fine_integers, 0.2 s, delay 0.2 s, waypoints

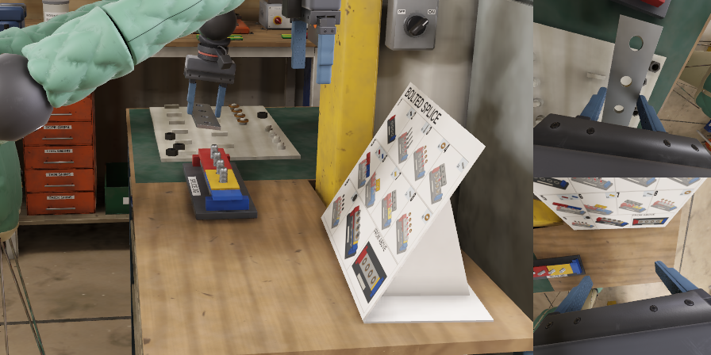R 605 -713 331, 0 0 -100, 0 -100 0, 110. L 593 -17 100, -13 2 -99, -99 10 13, 54. Camera 163 -1978 581, 27 91 -30, 96 -28 3
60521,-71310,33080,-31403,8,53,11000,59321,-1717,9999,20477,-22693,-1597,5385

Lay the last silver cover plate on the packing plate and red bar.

60412,-71324,33131,-31414,11,52,11000,58131,-11541,10887,20557,-22975,-1056,4366
